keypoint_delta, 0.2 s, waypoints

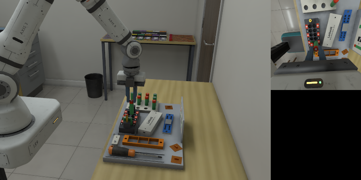R -15 474 920, 0 100 0, 99 0 -15, 17. Base. Camera 1440, 0 42 91, 100 0 0

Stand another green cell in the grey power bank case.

R498526493505501498496500499
